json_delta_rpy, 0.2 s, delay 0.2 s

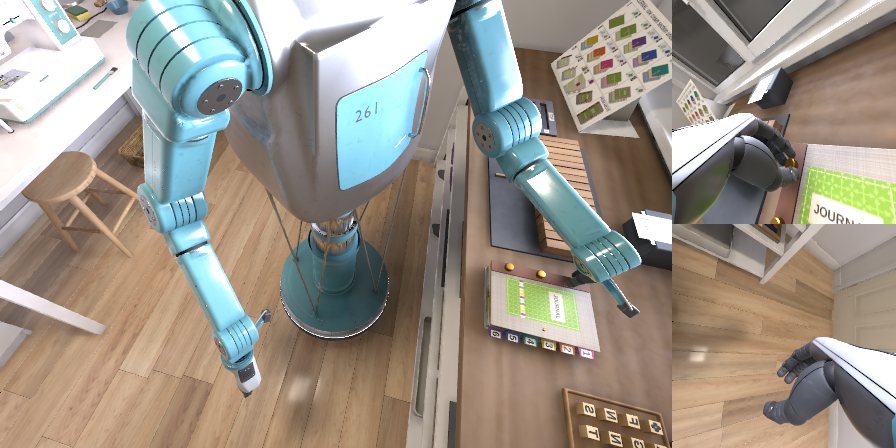R 145 -444 619, -51 -21 -84, 86 -24 -46, 40, tips 15 19 125, 21 74 125, 4 75 126. L 552 238 812, 0 0 -100, -19 -98 0, 12, tips 15 -34 125, 24 -61 125, 6 -62 126. Base. Camera 396 -347 1464, -41 37 -84, 67 74 0

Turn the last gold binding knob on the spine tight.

{"left": {"position": {"x": -0.8, "y": 0.6, "z": 0.0}, "rotation": {"roll": 0.0, "pitch": 0.1, "yaw": -20.1}, "grip": 0.00, "thumb": {"thumb_x": -0.2, "thumb_y": -2.2, "thumb_z": -0.7}}}
